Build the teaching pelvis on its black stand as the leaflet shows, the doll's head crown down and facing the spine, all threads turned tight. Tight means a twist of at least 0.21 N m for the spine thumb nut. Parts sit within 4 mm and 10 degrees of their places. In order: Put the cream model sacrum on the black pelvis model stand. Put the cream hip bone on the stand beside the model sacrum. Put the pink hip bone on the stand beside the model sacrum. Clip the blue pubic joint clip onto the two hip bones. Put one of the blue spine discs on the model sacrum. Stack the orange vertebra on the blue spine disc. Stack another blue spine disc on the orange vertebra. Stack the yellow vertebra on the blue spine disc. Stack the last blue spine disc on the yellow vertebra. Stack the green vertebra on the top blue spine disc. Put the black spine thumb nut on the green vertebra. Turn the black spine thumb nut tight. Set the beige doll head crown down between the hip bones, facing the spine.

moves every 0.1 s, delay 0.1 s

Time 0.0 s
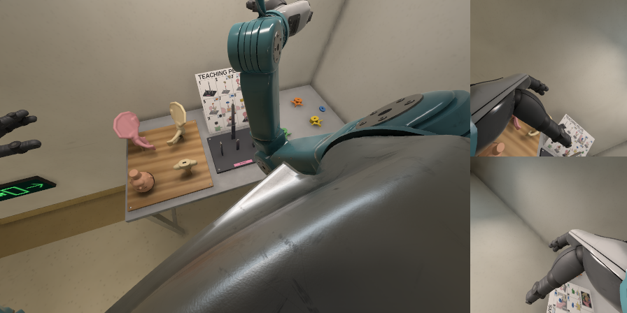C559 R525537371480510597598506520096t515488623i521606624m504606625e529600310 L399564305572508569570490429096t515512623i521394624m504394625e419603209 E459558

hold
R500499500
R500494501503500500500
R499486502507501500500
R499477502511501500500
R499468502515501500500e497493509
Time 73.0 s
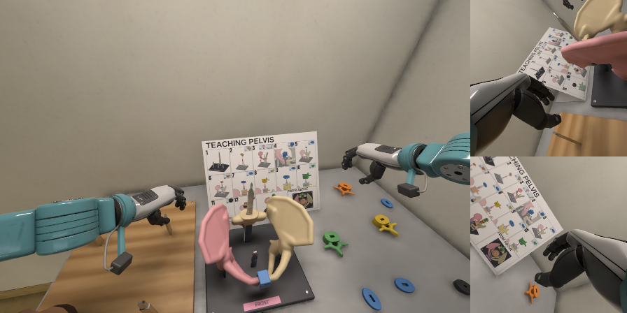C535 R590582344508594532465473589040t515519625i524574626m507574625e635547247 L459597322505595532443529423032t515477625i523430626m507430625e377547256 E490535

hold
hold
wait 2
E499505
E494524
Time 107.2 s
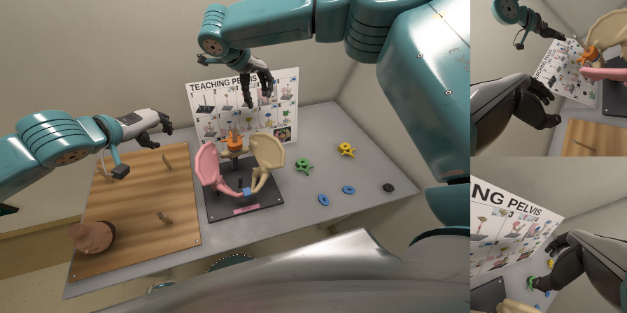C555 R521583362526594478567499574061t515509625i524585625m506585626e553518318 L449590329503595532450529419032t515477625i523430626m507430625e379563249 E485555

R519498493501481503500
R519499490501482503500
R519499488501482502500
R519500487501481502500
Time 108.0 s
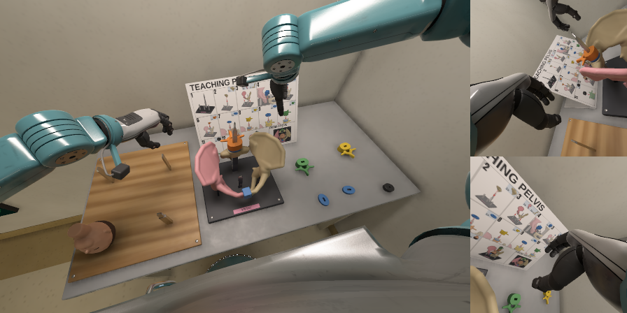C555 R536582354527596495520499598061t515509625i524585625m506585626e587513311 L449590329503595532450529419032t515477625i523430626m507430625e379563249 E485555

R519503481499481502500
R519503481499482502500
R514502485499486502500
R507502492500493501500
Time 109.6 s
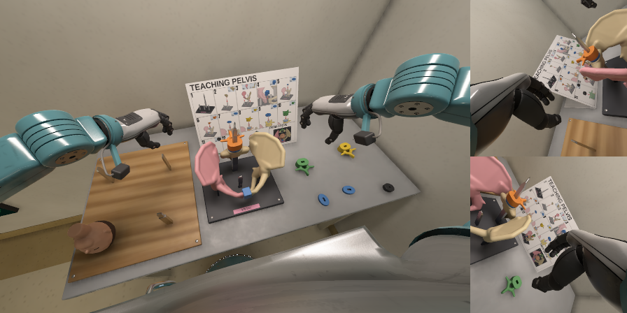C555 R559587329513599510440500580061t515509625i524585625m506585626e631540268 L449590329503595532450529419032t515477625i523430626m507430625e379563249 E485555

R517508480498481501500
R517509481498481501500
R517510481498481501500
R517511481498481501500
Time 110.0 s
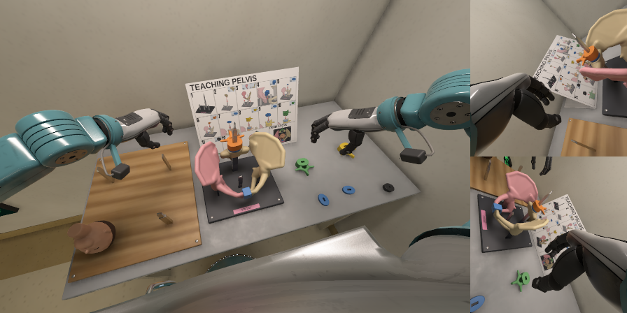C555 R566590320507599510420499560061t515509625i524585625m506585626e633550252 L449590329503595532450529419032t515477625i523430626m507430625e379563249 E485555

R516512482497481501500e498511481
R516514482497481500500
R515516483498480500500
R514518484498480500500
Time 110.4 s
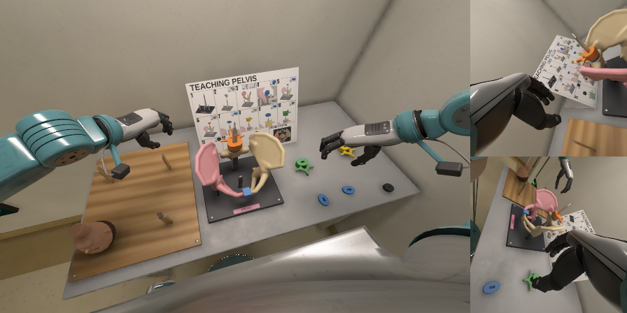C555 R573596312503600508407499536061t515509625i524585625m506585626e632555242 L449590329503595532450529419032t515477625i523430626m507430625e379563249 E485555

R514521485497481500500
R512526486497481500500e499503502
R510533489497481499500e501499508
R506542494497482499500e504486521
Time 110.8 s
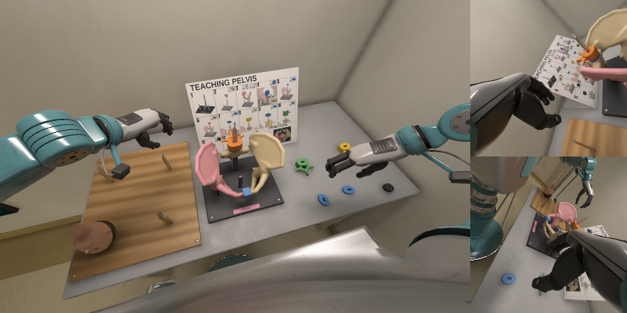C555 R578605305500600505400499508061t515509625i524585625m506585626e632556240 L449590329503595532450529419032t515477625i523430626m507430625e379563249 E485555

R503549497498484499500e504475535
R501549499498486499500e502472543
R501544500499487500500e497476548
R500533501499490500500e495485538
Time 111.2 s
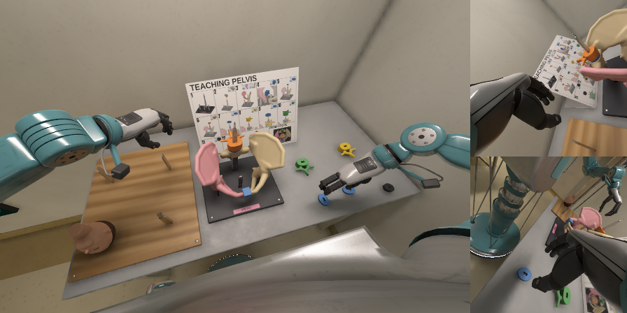C555 R580624303500600501401500483061t515509625i524585625m506585626e633547253 L449590329503595533450529419032t515477625i523430626m507430625e379563249 E485555

R500521500500494499500e495494526
R500510500
R500503500
hold
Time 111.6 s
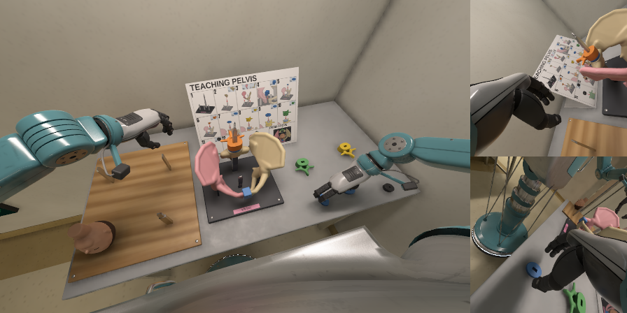C555 R580634303500600500404500473061t515509625i524585625m506585626e632543265 L449590329503595532450529419032t515477625i523430626m507430625e379563249 E485555

hold
R500506500t500507500i500495500m500495500
R500512500499500501500
R500518500i500495500m500495500
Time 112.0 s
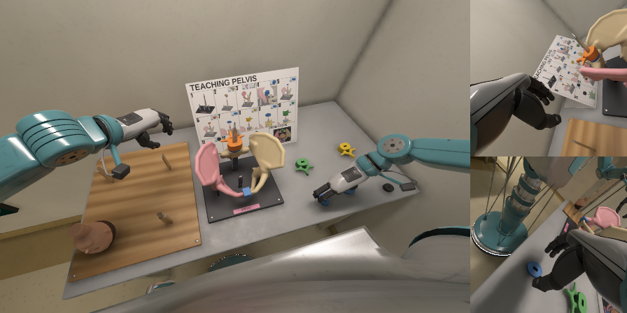C555 R580636303500600500404500473056t515512625i524582625m506582626e631543266 L449590329503595532450529419032t515477625i523430626m507430625e379563249 E485555

R500521501t500504500i500495500m500495500
R501519500t500501500i500499500m500498499e494503513
R500513500t500506499i500497500m500496499e496505506
R500506500t500500499i500499500m500499500
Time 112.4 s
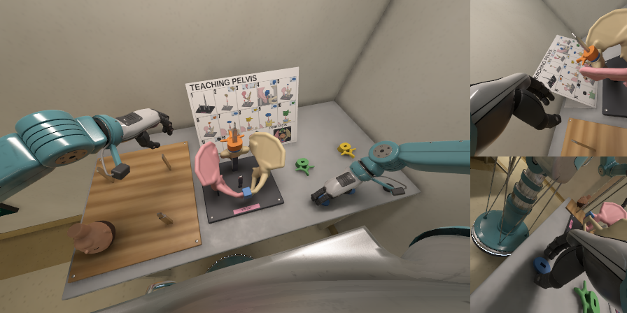C555 R580644303500600499404499473046t515516625i524578625m506577625e629543274 L450590328503595532450529419032t515477625i523430626m507430625e379563249 E485555

R500502500t500504500i500497500m500497500
Rt500509499i500495499m500495499
Rt501512499i499494500m500494499
Rt500510499
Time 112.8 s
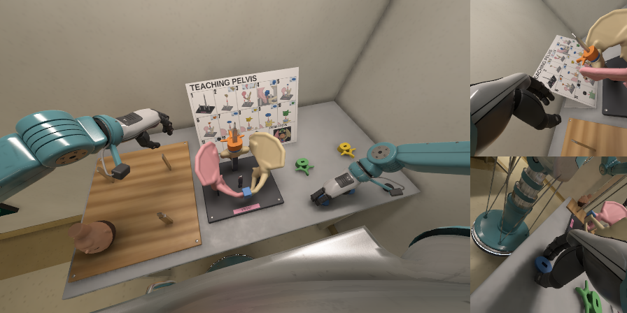C555 R580645303500600500404500473038t515520624i524574625m506573625e629544274 L449590329503595532450529419032t515477625i523430626m507430625e379563249 E485555

Ri500497500m500497500
R500500500t500502500m500497500
R501492500i500497500
R501483500t500503500m500497500
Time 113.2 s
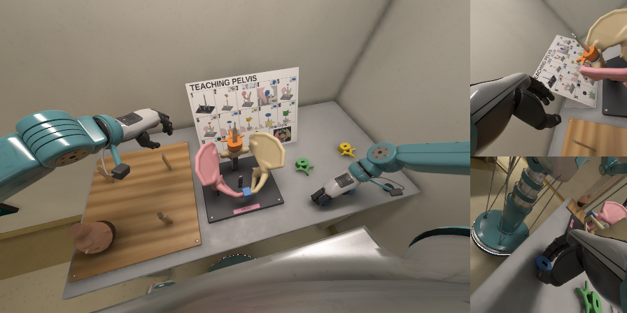C555 R580645303500600499404499473030t516526624i524571625m506570625e628544274 L449590329503595532450529419032t515477625i523430626m507430625e379563249 E485555

R500479500i500497500m500497500
R500481500t500505499
R500489500t500506499m500496499
Ri500497499
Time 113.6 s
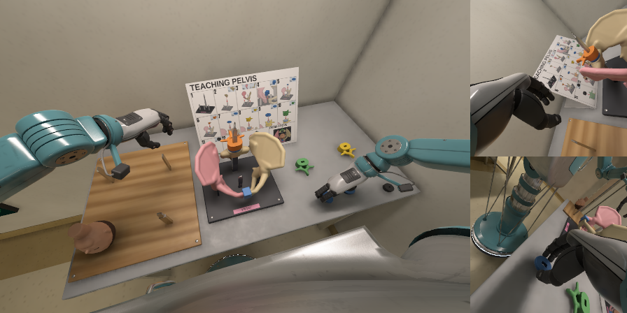C555 R580637303500600500404500473029t516525624i524570625m506569625e631543268 L450590329503595532450529419032t515477625i523430626m507430625e379563249 E485555

hold
hold
R499491500500503500500
R499481500500506500500
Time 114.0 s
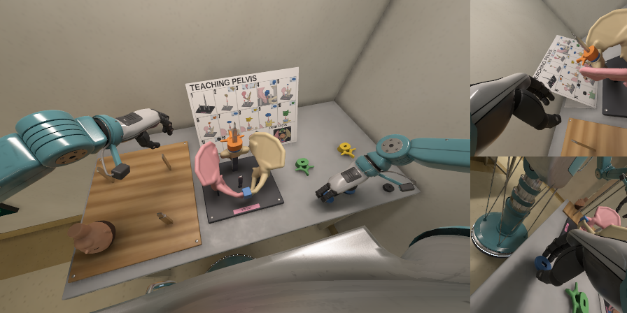C555 R580636303500600500403500474029t516525624i524569625m506569625e631542268 L449590329503595532450529419032t515477625i523430626m507430625e379563249 E485555

R500469500500509500500
R499460500500513500500
R491457503500516500500
R482460506500517500500
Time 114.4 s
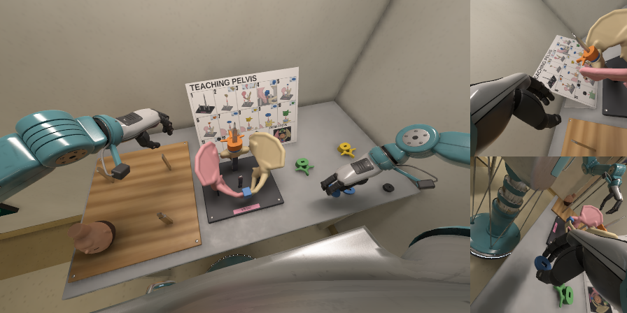C555 R579622303500600500401500490029t516525624i524569625m506569625e633541257 L449590329503595532450529419032t515477625i523430626m507430625e379563249 E485555

R475464509500518500500
R470467510500519500500
R467470511500519500500
R465472512500518501500
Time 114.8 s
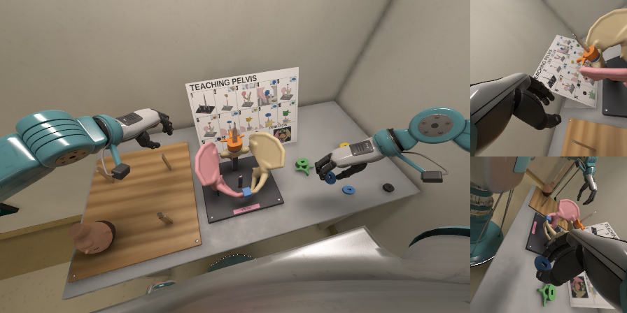C555 R568606307501600501401501517029t516525624i524569625m506569625e634540252 L449590329503595532450529419032t515477625i523430626m507430625e379563249 E485555

R463473513501518501500
R462474513501519500500
R461475513500519500500
R460476513500519501500
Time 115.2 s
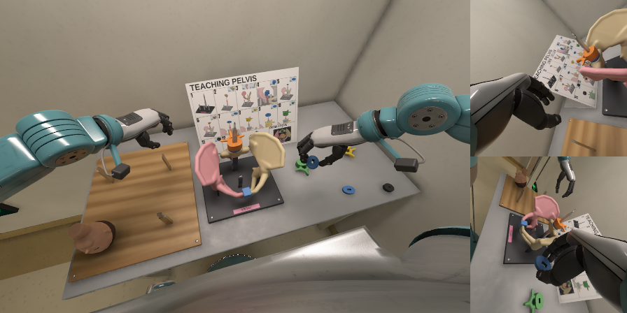C555 R555596312501600502408501539029t516525624i524569625m506569625e633539261 L449590329503595532450529419032t515477625i523430626m507430625e379563249 E485555

R460476514500519501500
R460476514500519500500
R460477514500519500500
R460478514500519500500
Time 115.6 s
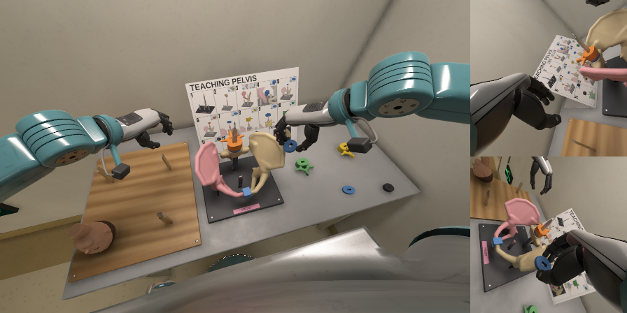C555 R536585319502600501424501565029t516525624i524569625m506569625e625537281 L449590329503595532450529419032t515477625i523430626m507430625e379563249 E485555

R460478514500519500500e457483550
R460478514501519500500
R460480514501519500500
R460482514500519500500t501506499
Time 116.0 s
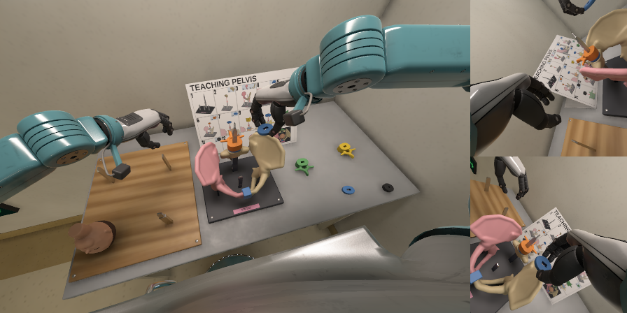C555 R518576326503600501445501584029t516525624i524569625m506569625e607531303 L449591329503595532450529419032t515477625i523430626m507430625e379563249 E485555

R463486514500518500500
R467492513501516500500
R476501510501512500500e466493512
R486507508500508500500
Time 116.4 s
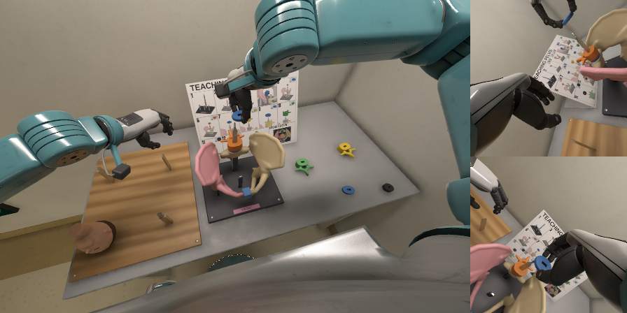C555 R503571331503600500468501595029t516525624i524569625m506568625e585526315 L449591329503595532450529419032t515477625i523430626m507430625e379563249 E485555

R494506504500504500500
hold
hold
hold
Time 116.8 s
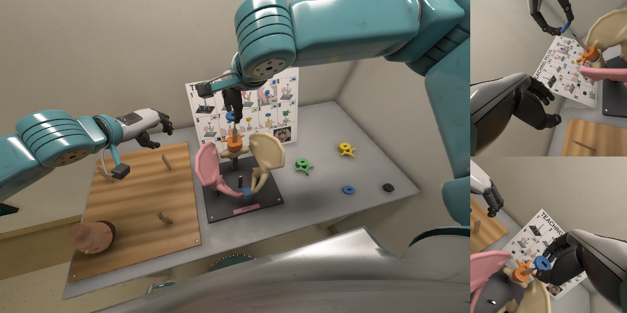C555 R501573333503600500473501596029t516525624i524569625m506568625e579525317 L450590329503595532450529419032t515477625i523430626m507430625e379563249 E485555

R501507501500501499500
R501514500499501497500
R500517500499501498500
R500517500
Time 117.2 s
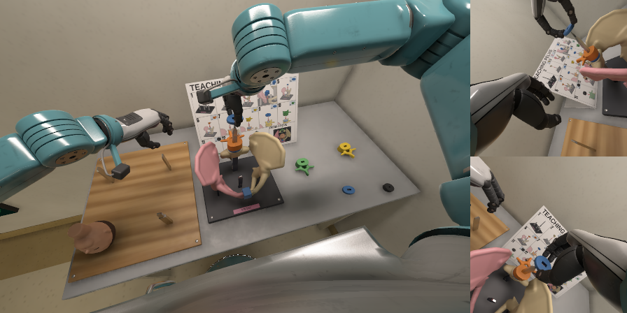C555 R501576333506600499474502597029t516525624i524569625m506568625e579526318 L449590329503595532450529419032t515477625i523430626m507430625e379563249 E485555

R500517500
R500518500
R500522500
R500527500
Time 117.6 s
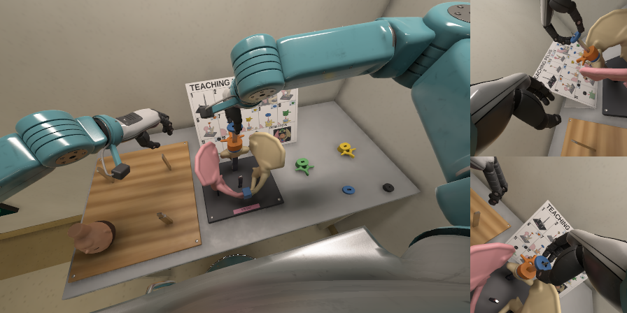C555 R501584333506600499475502597029t516525624i524569625m506568625e578530318 L449590329503595532450529419032t515477625i523430626m507430625e379563249 E485555

R500528500e498512501
R500526500
R500519500
R500513500
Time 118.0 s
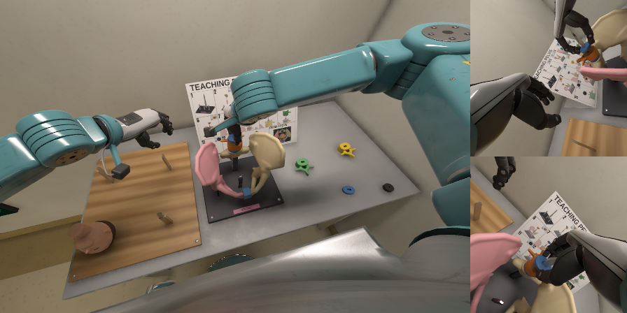C555 R501594333506600499474502597029t516525624i524569625m506568625e577536319 L449590329503595532450529419032t515477625i523430626m507430625e379563249 E485555

R500506500
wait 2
Rt500503499i500499500m500498499
Rt500499500i500499500m500499500
Ri500501500m500501500
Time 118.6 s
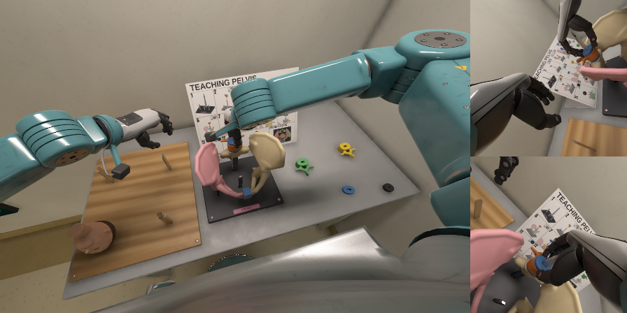C555 R501598333506600499474502597029t516525624i524569625m506568625e577538319 L449590329503595532450529419032t515477625i523430626m507430625e379563249 E485555

Rt500499500i500502500m500502500
Rt500498500i500503500m500503500
Rt500497500i500503500m500503500
Rt500491500i500509500m500509500
Rt499486500i500514500m500513500
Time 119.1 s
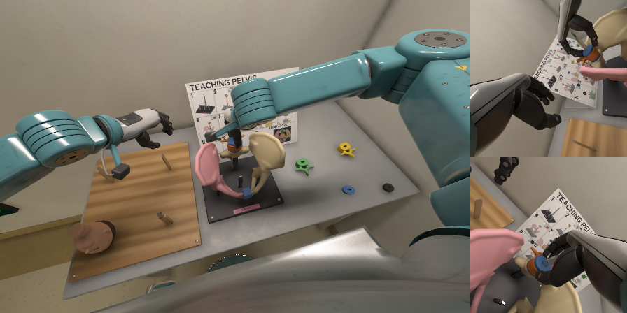C555 R501598333506600499474502597035t516522624i524572625m506571625e577538319 L449590329503595532450529419032t515477625i523430626m507430625e379563249 E485555

Rt499483500i500517500m500517500
Rt499484500i500515500m500515500
Ri500509500m500510500
hold
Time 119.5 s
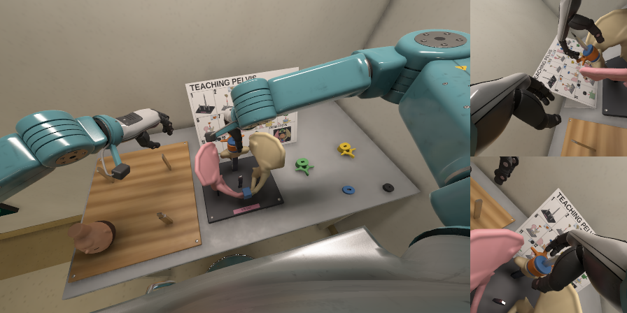C555 R501598333506600499474502597070t515505624i524590625m506589625e577538319 L449590329503595532450529419032t515477625i523430626m507430625e379563249 E485555

hold
hold
R503497501
R509491502
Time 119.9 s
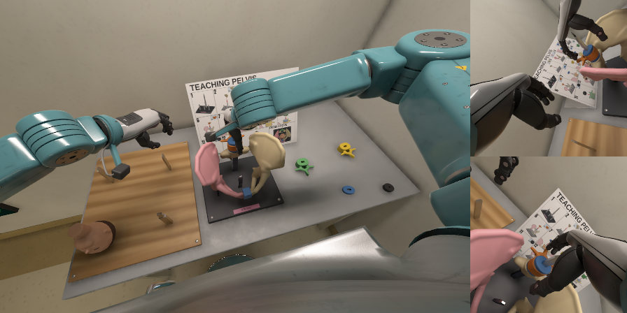C555 R501598333506600499474502597079t515499624i524594625m506593625e577538319 L449590329503595532450529419032t515477625i523430626m507430625e379563249 E485555

R516484509500501500500
R523480519500504500500 L500500500
R527478528500506500500
R529478535501508500500
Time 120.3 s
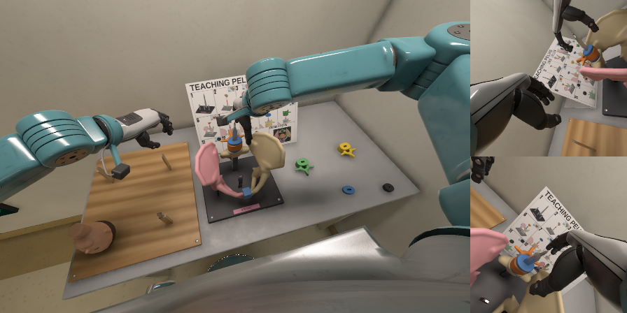C555 R508592337506600499477502597079t515499624i524594625m506593625e584535317 L449590329503595533450529419032t515477625i523430626m507430625e379563249 E485555

R533481537501510500500e521490490
R538488534501512500500e522494489
R544497528502515501500e524500487
R548506521503517501500e527505485
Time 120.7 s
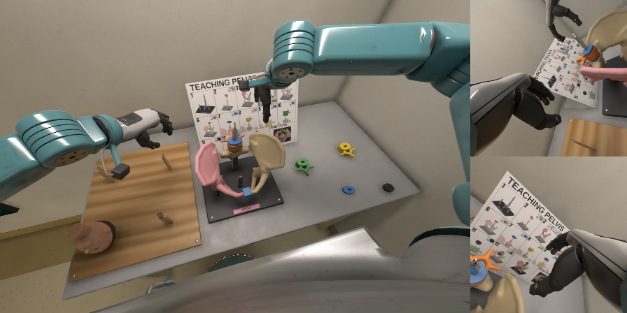C555 R524584353505600499494501600079t515499624i524594625m506594625e594532312 L449590329503595532450529419032t515477625i523430626m507430625e379563249 E485555

R550513515503518500500e525508485
R550518510502519500500e522509485
R549521507502519500500
R549522505503518500500
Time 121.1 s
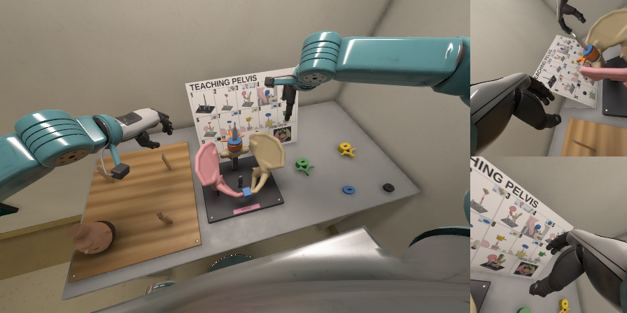C555 R546590359504600502521498598079t515499624i524594625m506594625e605534305 L449590329503595532450529419032t515477625i523430626m507430625e379563249 E485555

R549524503503518500500
R548524502502518500500
R547525501502518499500
R547526500502518499500e512506487
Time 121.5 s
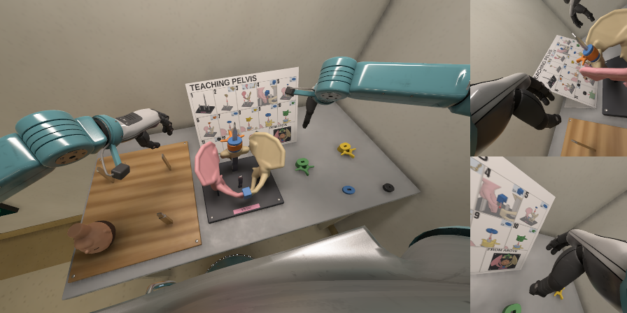C555 R566600360505600504546494589079t515499624i524594625m506594625e613539298 L449590329503595532450529419032t515477625i523430626m507430625e379563249 E485555

R547526500502518499500e510505488
R547526500502518499500e508506490
R547527499502518499500e507506491
R547527500502518499500
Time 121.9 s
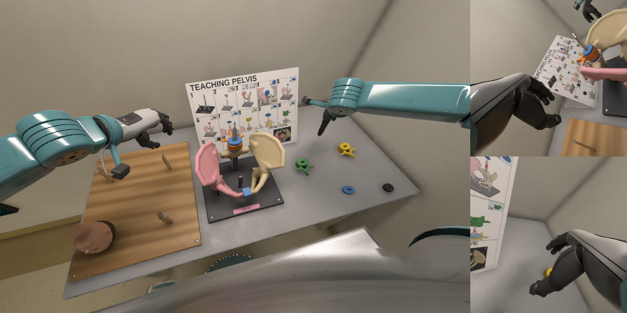C555 R587611360507600505568492573079t515499624i524594625m506594625e618542293 L449590329503595532450529419032t515477625i523430626m507430625e379563249 E485555

R546527500502518498500
R546528500502518498500
R543527500502517498500
R539525500502515498500
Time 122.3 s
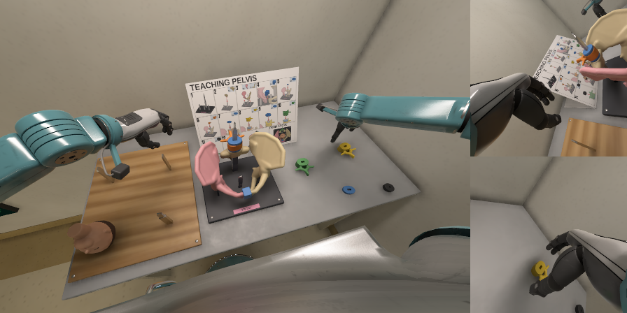C555 R605622360510599505583489555079t515499624i524594625m506594625e619545291 L449590329503595532450529419032t515477625i523430626m507430625e379563249 E485555

R528522500501511499500
R515518500501506500500
R506512500
R502506500
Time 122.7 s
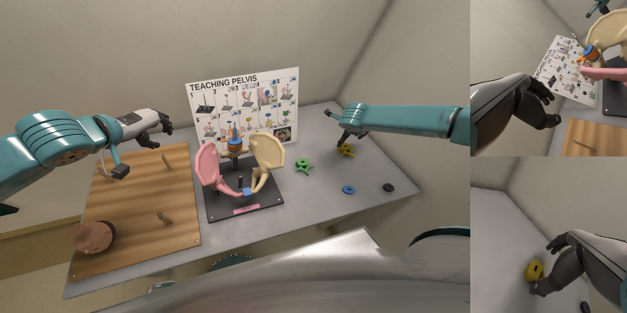C555 R617632360512599505591487540079t515500624i524594625m506594625e618549292 L449590329503595532450529419032t515477625i523430626m507430625e379563249 E485555

hold
hold
hold
R500506501500500499500t500506500i500494500m500494500
R501512501t500511500i500489500m500489500
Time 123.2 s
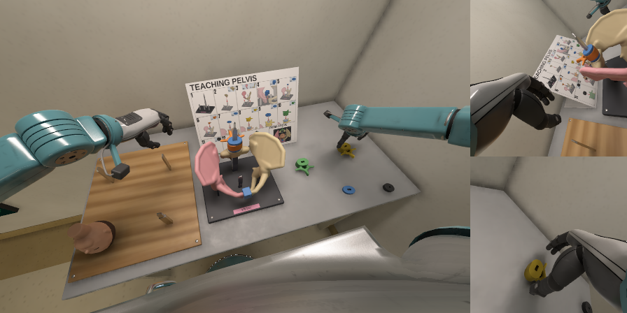C555 R618633360512599505591486540079t515500624i524594625m506594625e617549292 L449590329503595532450529419032t515477625i523430626m507430625e379563249 E485555

R502518501t500504500i500498500m500498500e493505507
R502520501t500501500i500499500m500499500
R502517501t500504500i500497500m500497500
R502513500t500504500i500497500m500497500
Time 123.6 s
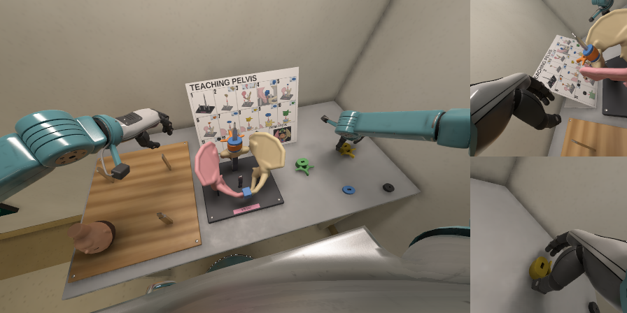C555 R618639360513599505591486540067t515506624i524588625m506588625e615552295 L449590329503595532450529419032t515477625i523430626m507430625e379563249 E485555

R501506501t500501500
R500502500t500501500i500499500m500499500
Rt501505500i500497500m500497500
Rt500501500i500499500m500499500
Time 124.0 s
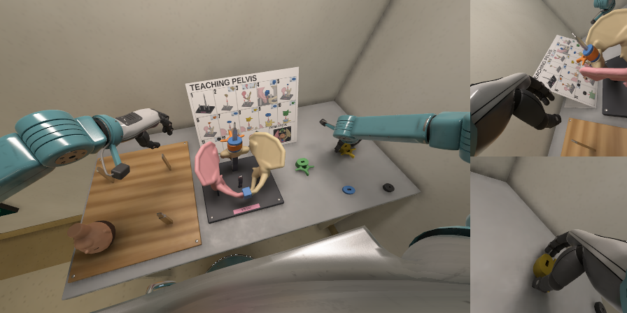C555 R619643360513599505591486540061t515509624i524585625m506585625e613554295 L449590329503595532450529419032t515477625i523430626m507430625e379563249 E485555

Rt500501500i500498500m500498500
Rt500504500i500495500m500495500
hold
Ri500495500m500495500
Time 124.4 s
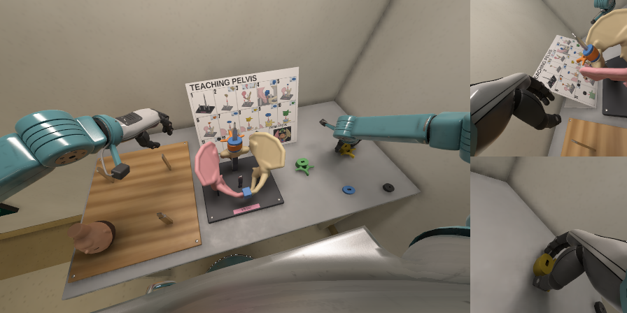C555 R619643360513599505591486540053t515513624i524581625m506580625e613554295 L449590329503595532450529419032t515477625i523430626m507430625e379563249 E485555

Rt500504500i500495500m500495500
Rt500504500i500495500m500495500
Rt500504500i500495500m500495500
Rt500499500i500495500m500500499
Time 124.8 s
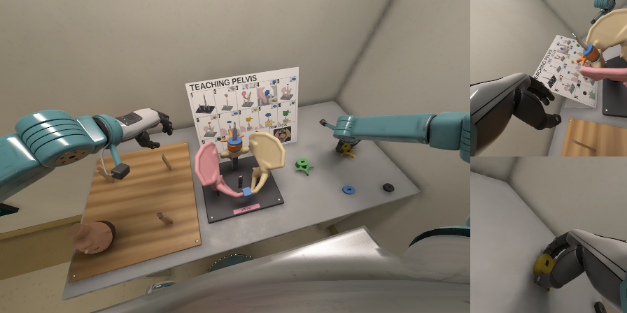C555 R619643360513599505591486540044t515517625i524575625m506575625e613554295 L449590329503595532450529419032t515477625i523430626m507430625e379563249 E485555

Rt500503499i500499499m500498499
Rt500509499i499497499m500496499
Rt501515498i499496499m500494499
hold
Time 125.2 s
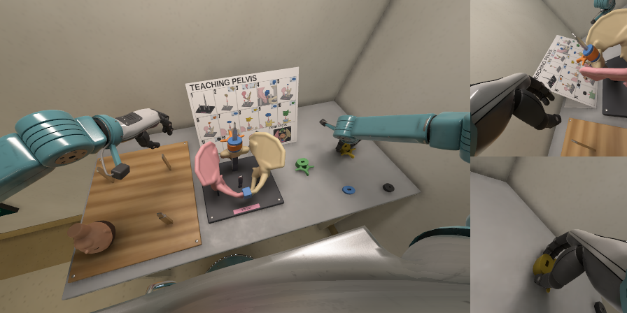C555 R619643360513599505591486540042t515517624i524574625m506574625e613554295 L449590329503595532450529419032t515477625i523430626m507430625e379563249 E485555

R500499500t501514498i499493499m500493498
R500491500
R500482500
R500479500
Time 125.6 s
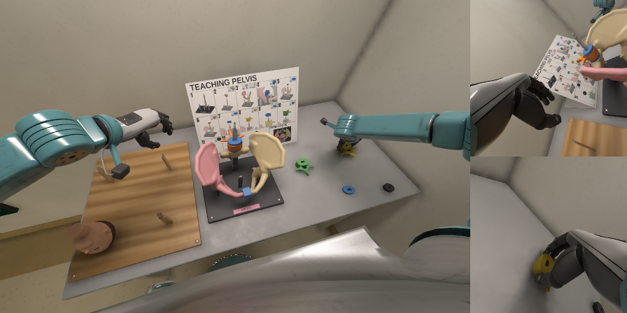C555 R619640360513599506591486540041t515518624i524573625m506574625e614553295 L449590329503595532450529419032t515477625i523430626m507430625e379563249 E485555

R500482500
R501489500
hold
hold
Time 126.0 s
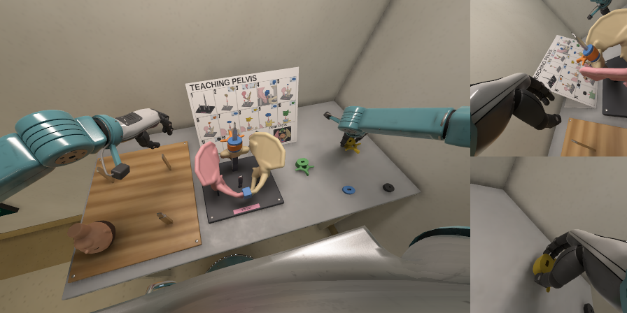C555 R619634360513599505591486540041t515518624i524573625m506574625e617550293 L449590329503595532450529419032t515477625i523430626m507430625e379563249 E485555

hold
R499494500500497500500
R496488499500492500500
R489484497500487500500
R481483495500483500500
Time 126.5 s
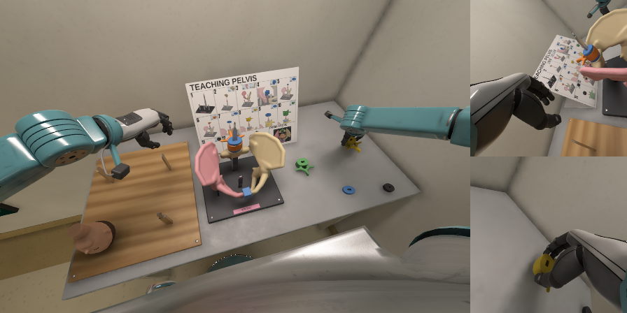C555 R619632360513599506589486543041t515518624i524573625m506574625e618549291 L449590329503595532450529419032t515477625i523430626m507430625e379563249 E485555

R476483494500481500500
R474484493500481500500
R474484493499481500500
R474484493499481501500
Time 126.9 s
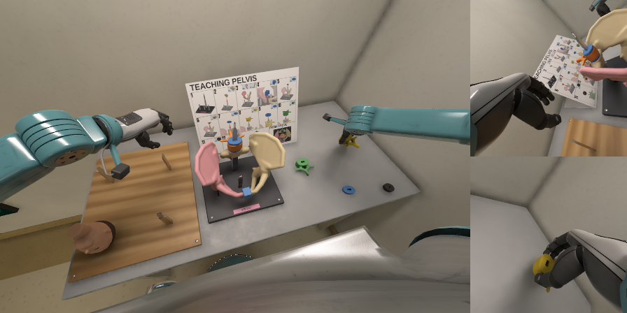C555 R609625358511599509573485566041t515518624i524573625m506574625e623545285 L449590329503595532450529419032t515477625i523430626m507430625e379563249 E485555

R473484493500481501500
R473485493500481500500
R473485493499481500500
R473485493499481500500
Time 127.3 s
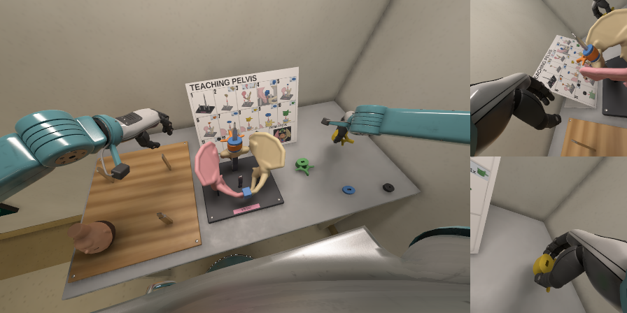C555 R597618355508599512552486584041t515518624i524573625m506574625e626543279 L449590329503595532450529419032t515477625i523430626m507430625e379563249 E485555

R472484493500481500500
R473484493500481500500
R473485493499481500500
R473485493499481500500
